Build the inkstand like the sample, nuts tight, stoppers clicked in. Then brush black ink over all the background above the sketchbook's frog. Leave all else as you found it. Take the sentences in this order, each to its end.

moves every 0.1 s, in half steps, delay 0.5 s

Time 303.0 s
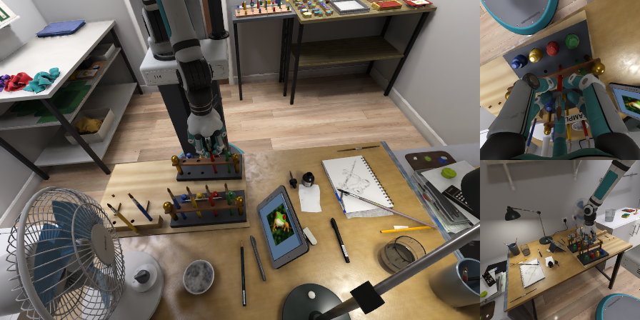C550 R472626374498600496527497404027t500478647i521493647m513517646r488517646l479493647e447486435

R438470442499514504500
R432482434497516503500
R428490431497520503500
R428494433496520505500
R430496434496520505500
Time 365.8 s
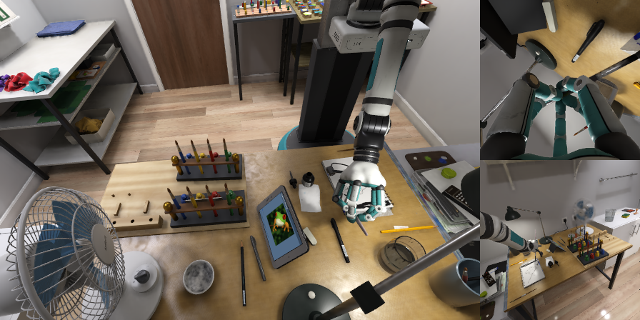C550 R569638315476558422592488463006t500493631i510491643m506511634r493511634l489491643e605530433

R513472543i507507500l492508502
R514476552i497507497l503507499
R515482550
R512488539
R509492526
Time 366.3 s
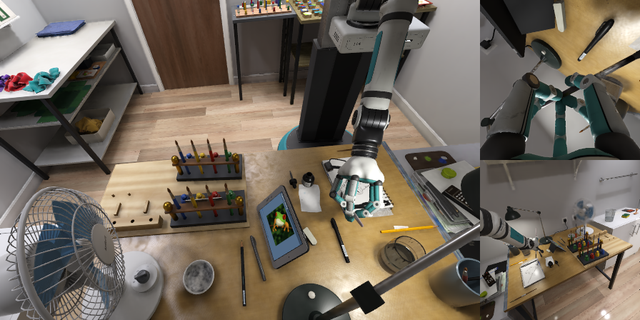C550 R568634316476558422592489463006t500493631i527494649m506511634r493511634l473493648e605527435

R504496514
hold
hold
hold
R488492511497502503500
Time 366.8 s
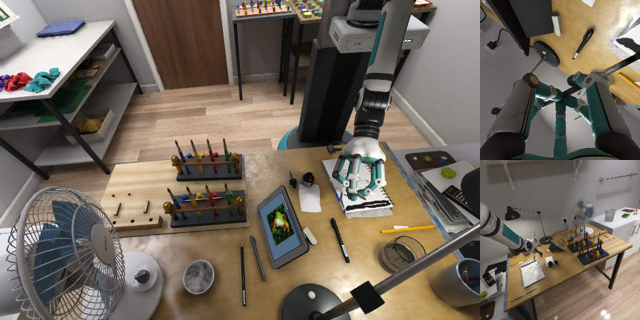C550 R572629328476558422592489463006t500493631i528495649m506512634r493512634l471495649e607516441

R474486524492502506500
R464478538485504510500
R458472546479504515500
R458470552476506518500
R459472557476506518500
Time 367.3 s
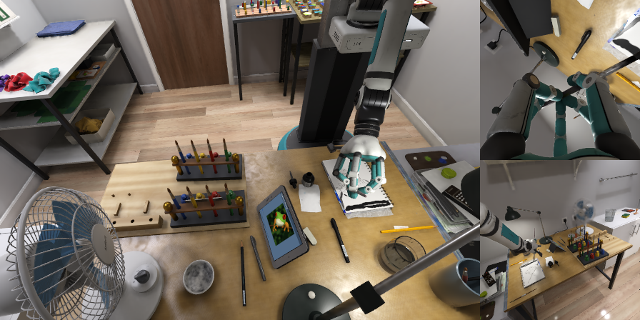C550 R572629329475557422592489463006t500493631i528495649m506512634r493512634l471495649e607515441

R458474559475506520500
R459476557475508520500
R458484550479508517500
R461492541484508512500
R474506526492506506500
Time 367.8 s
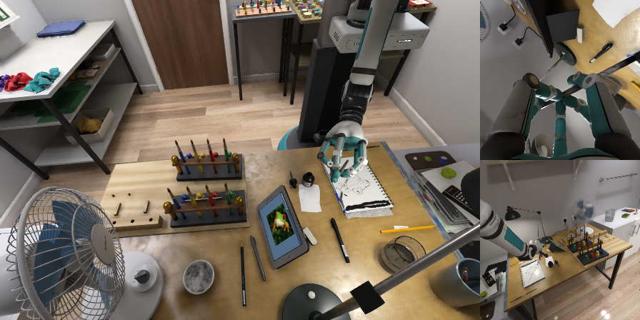C550 R561622341466540415592494460006t500493631i528495649m506512634r493512634l471495649e603511445

R486516513
R494512505
R498502501
hold
hold
